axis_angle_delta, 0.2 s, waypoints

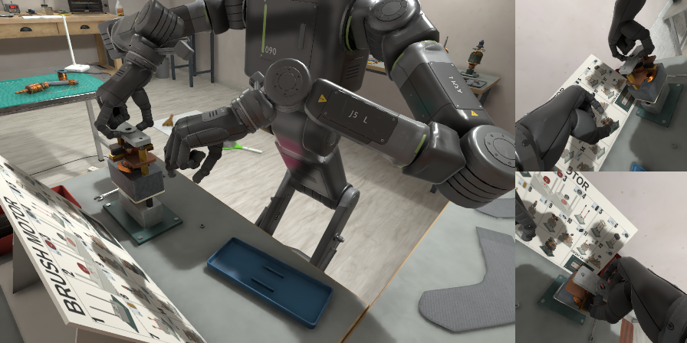R 446 -76 1022, -2 0 -100, 100 0 -2, 18, tips 18 24 106, 17 69 107, 6 45 62, -10 43 56, -22 42 51. L 438 104 1017, 25 -18 -95, -78 55 -31, 15, tips 15 -26 124, 15 -68 125, 7 -44 74, -10 -40 66, -21 -39 60. Base. Camera 694 490 1303, -64 -56 -52, -69 72 6

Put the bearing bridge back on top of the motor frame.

right position: 0.0 0.1 -0.5; gripper: 0.3; thumb: 0.0 0.5 -0.2; index: 0.1 -0.6 -0.2; middle: 0.0 0.0 0.0; ring: 0.0 -0.1 0.0; little: 0.0 0.0 0.0
left rotation: 0.78 -0.63 -0.03 0.1; thumb: 0.0 0.0 0.0; index: 0.0 0.1 0.0; middle: 0.0 0.0 0.0; ring: 0.0 0.0 0.0; little: 0.0 0.0 -0.1
base: 0.0 0.0 0.0
